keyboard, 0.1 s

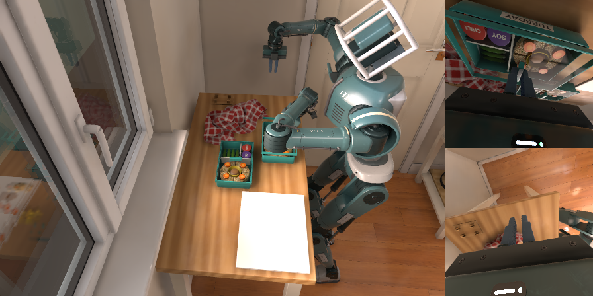R 224 945 1523, 0 100 0, 99 0 -11, 13. L 219 1014 1139, -45 89 3, -9 -1 -100, 9. Base. Camera 1099, -2 70 72, 100 3 0

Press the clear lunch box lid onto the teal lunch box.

L> x9
